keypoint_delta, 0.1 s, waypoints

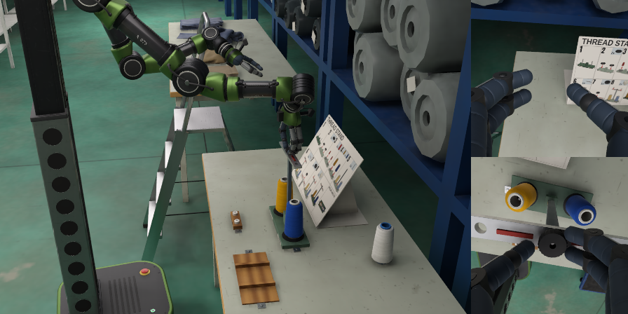R 165 747 1600, 0 100 0, 41 0 -91, 30, tips 0 -24 145, 12 24 147, -12 23 146. L 81 638 2100, 82 57 4, 6 0 -100, 36, tips 0 27 146, 12 -26 146, -12 -26 147. Base. Camera 1802, -1 44 90, 100 2 0

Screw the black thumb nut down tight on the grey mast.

R502500500500500492500500508t500503500i500495499m500497500 L500499500501501496500501505t500500500i500500500m500500500 B499500500
